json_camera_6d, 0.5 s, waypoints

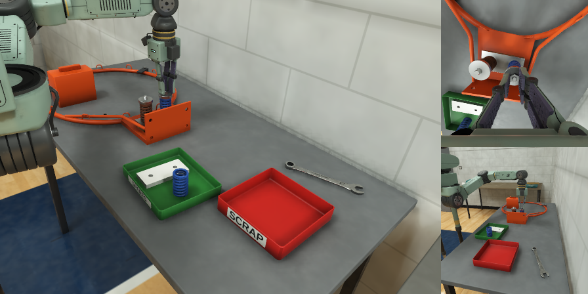R -169 -182 1017, -7 84 54, 61 -39 69, 16. Base. Camera 536, 7 -84 -54
{"arm": {"position": [-0.169, -0.182, 1.017], "rotation": [-0.789, -0.376, 0.487, 0.611, -0.393, 0.687], "gripper": 0.016}, "base": [0.000, 0.000, 0.000]}

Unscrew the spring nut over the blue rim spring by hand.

{"arm": {"position": [-0.169, -0.182, 1.017], "rotation": [-0.997, -0.043, -0.058, -0.026, -0.543, 0.839], "gripper": 0.031}, "base": [0.000, 0.000, 0.000]}
